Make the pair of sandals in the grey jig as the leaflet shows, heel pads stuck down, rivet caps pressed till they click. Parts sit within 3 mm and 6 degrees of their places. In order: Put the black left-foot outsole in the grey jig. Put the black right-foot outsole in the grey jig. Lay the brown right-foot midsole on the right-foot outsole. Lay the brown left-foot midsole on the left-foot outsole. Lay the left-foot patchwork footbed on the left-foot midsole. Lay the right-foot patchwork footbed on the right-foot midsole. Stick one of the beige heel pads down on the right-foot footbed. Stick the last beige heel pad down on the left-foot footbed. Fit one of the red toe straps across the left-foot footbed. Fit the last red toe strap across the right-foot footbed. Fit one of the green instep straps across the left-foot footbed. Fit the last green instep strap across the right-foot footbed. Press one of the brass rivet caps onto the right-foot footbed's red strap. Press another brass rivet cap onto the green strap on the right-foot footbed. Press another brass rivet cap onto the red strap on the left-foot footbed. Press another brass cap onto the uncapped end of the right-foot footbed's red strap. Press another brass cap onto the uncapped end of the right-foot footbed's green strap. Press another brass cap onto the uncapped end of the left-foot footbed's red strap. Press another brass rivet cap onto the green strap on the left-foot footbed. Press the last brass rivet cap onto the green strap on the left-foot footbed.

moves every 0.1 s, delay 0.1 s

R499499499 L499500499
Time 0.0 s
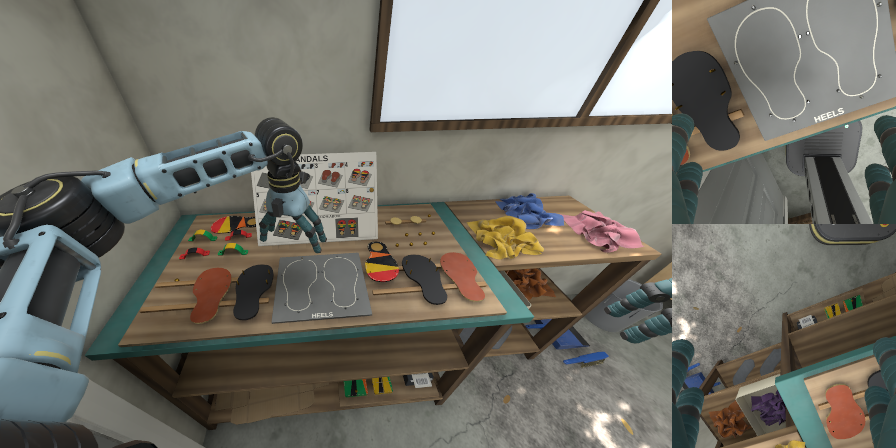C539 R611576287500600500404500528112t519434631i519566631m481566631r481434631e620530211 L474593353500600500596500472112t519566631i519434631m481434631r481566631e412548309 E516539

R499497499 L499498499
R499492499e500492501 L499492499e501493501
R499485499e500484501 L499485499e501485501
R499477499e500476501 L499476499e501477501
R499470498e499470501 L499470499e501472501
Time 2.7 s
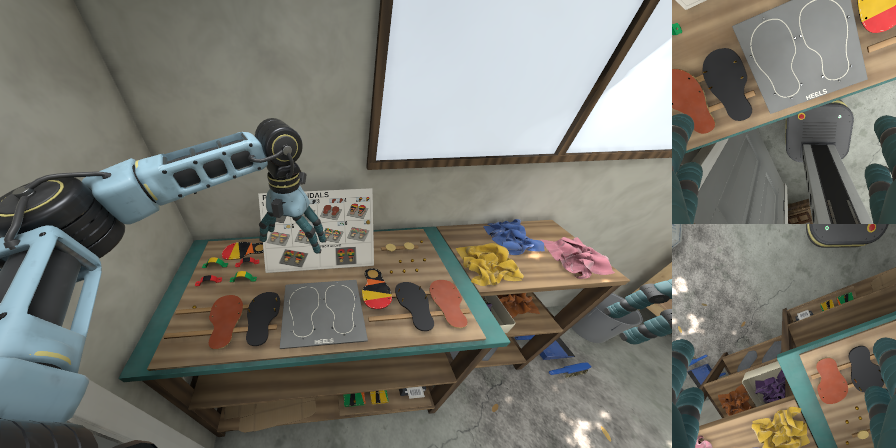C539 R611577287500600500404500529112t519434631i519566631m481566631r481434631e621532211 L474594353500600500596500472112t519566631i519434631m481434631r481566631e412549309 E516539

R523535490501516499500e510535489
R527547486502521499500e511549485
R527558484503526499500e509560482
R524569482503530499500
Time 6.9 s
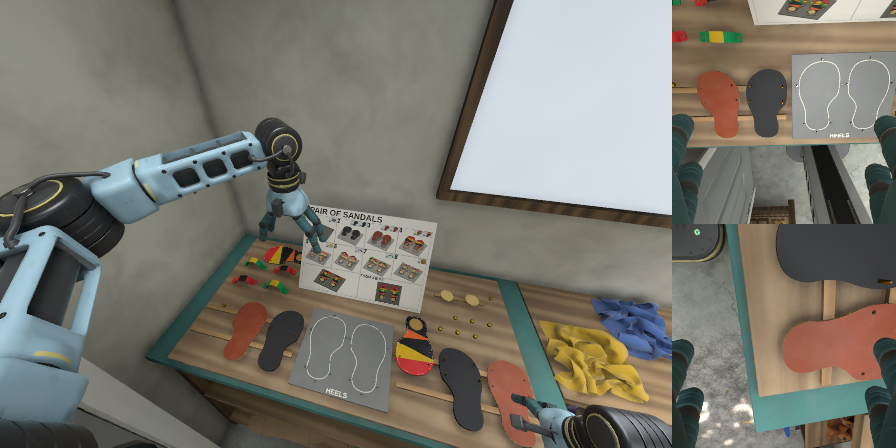C539 R595657275504599516527483595112t519434631i519566631m481566631r481434631e577619193 L474594352500600500596500472112t519566631i519434631m481434631r481566631e411548308 E516539

hold
hold
hold
hold
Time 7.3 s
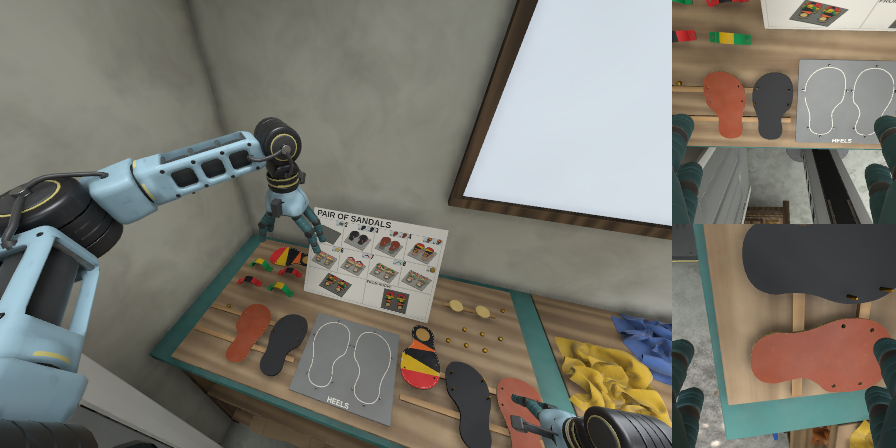C539 R595656275505599516527483595112t519434631i519566631m481566631r481434631e577619192 L474593352500600500596500472112t519566631i519434631m481434631r481566631e412548308 E516539

hold
hold
L505501499499498497500
L518505497497491489500
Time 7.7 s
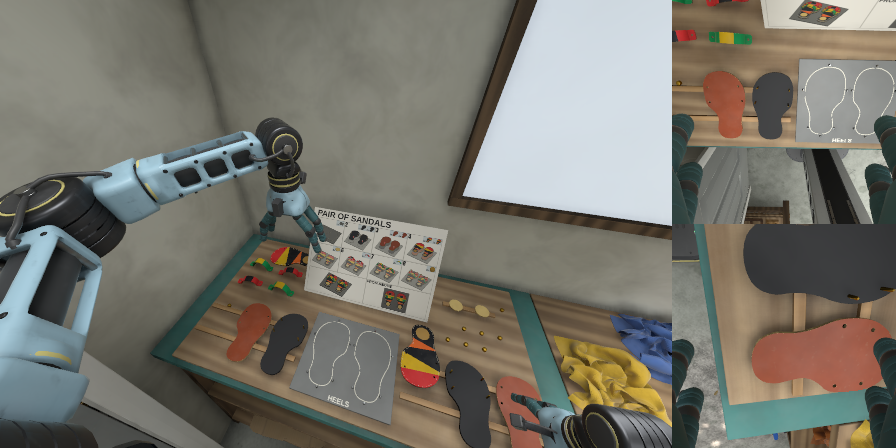C539 R595657276505599516527483595112t519434631i519566631m481566631r481434631e577619193 L474594353500600500596500472112t519566631i519434631m481434631r481566631e412549309 E516539

L538510496493481477500e502519503
L558513499486468464500e502533504
L572510505477454453500e501546501
L574501514467443446500e499553497
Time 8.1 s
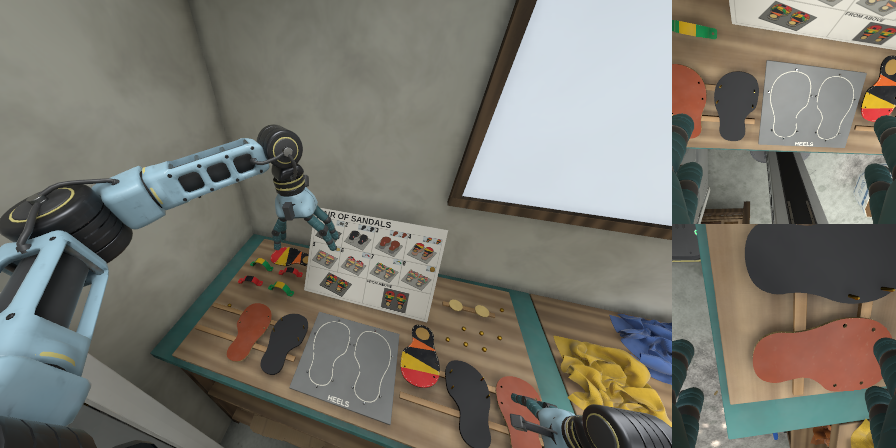C539 R596657276505599516527483595112t519434631i519566631m481566631r481434631e578619194 L485596353520598495597480489112t519566631i519434631m481434631r481566631e413553310 E516539

L564491526459436444500e497554493
L543485537453436446500e494552488
L521484544453441452500e493548485
L504487544459452460500e494540485
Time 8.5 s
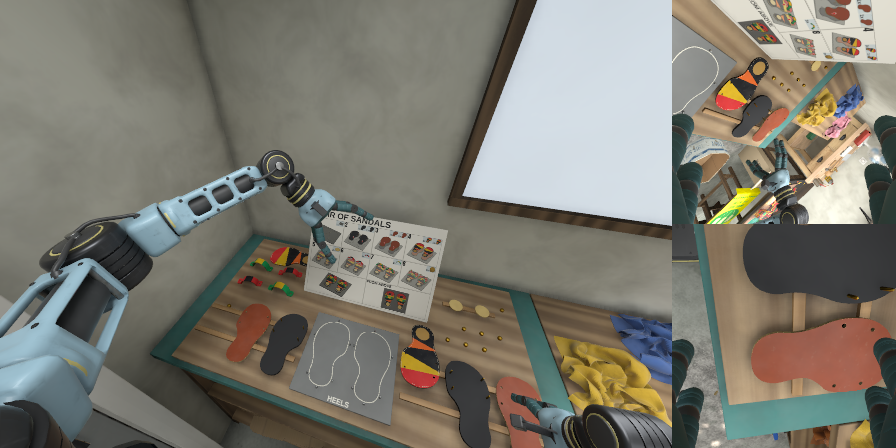C539 R595657276505599516527483595112t519434631i519566631m481566631r481434631e577619193 L509594361579561495548444567112t519566631i519434631m481434631r481566631e412573308 E516539

L496492534471466472500e495528488
L495496521483480483500
L497498509
hold
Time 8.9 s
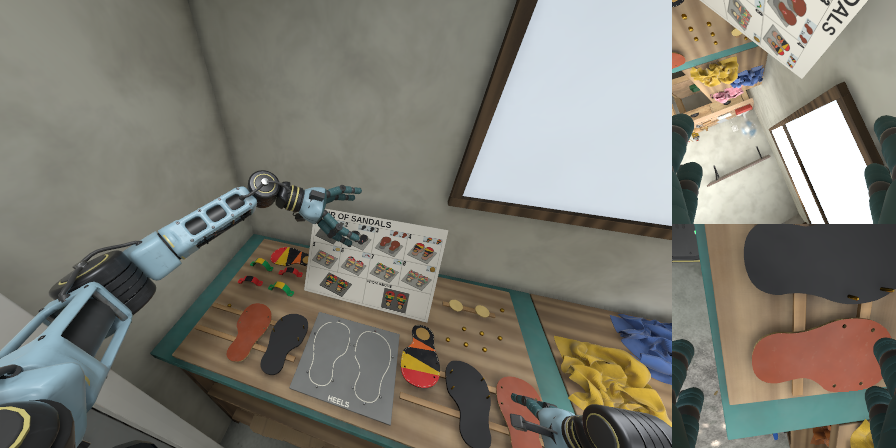C539 R596657276505599516527483595112t519434631i519566631m481566631r481434631e578619193 L509591371592536511504461592112t519566631i519434631m481434631r481566631e411579305 E516539

hold
hold
hold
hold
L500499498
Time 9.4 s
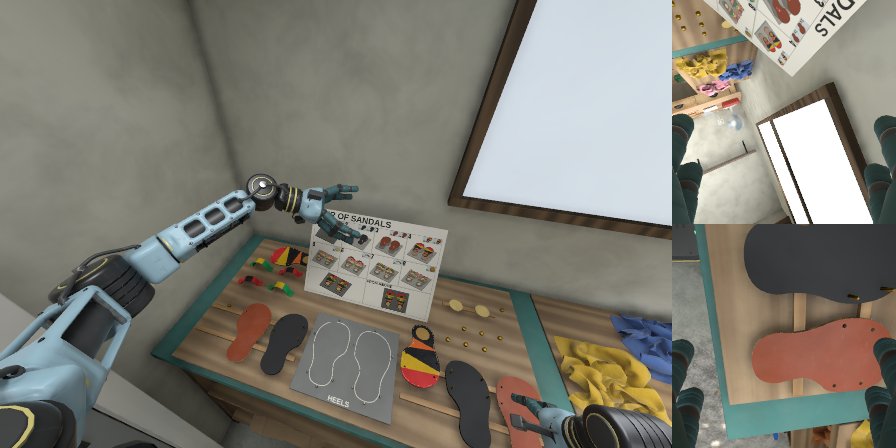C539 R596657276505599516527483595112t519434631i519566631m481566631r481434631e577619193 L509591372593535512502463593112t519566631i519434631m481434631r481566631e411580305 E516539

hold
L499499497
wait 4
L501499499
L506496498500499496500
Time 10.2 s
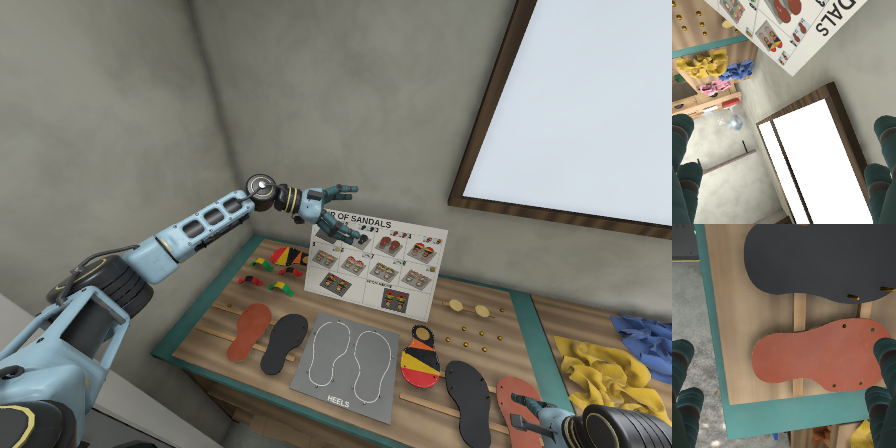C539 R596657276505599516527483595112t519434631i519566631m481566631r481434631e577619193 L508591372593535512502462593112t519566631i519434631m481434631r481566631e411580304 E516539

L515492497499498490500
L524486496498495482500
L530479496496491474500
L531474499492485467500
